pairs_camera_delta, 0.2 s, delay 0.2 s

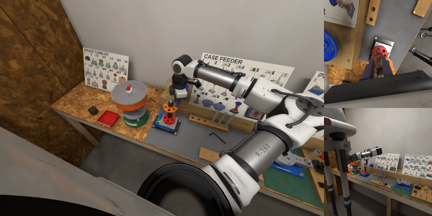R 81 -27 640, 0 65 76, 16 75 -64, 21. Base. Camera 669, 0 -64 -77

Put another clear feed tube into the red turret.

position x=+1 y=-19 z=-23 | base forward=+0 left=+0 turn_left=+0.0
